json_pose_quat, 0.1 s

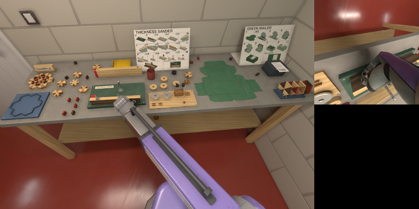R 517 533 43, 89 -11 -43, -29 61 -74, 0, tips 15 35 121, 16 61 122, 7 33 70, -8 28 64, -17 31 57. Base. Camera 26 198 780, 57 20 -80, 33 -94 0
{"arm": {"position": [0.517, 0.533, 0.043], "rotation": [0.455, -0.347, 0.772, -0.275], "gripper": 0.000, "thumb": [0.015, 0.035, 0.121], "index": [0.016, 0.061, 0.122], "middle": [0.007, 0.033, 0.070], "ring": [-0.008, 0.028, 0.064], "little": [-0.017, 0.031, 0.057]}, "base": [0.000, 0.000, 0.000]}

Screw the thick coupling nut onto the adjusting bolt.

{"arm": {"position": [0.514, 0.534, 0.044], "rotation": [0.453, -0.383, 0.699, -0.400], "thumb": [0.022, 0.065, 0.105], "index": [0.022, 0.029, 0.108], "middle": [0.007, 0.033, 0.071], "ring": [-0.008, 0.028, 0.063], "little": [-0.017, 0.031, 0.058]}}
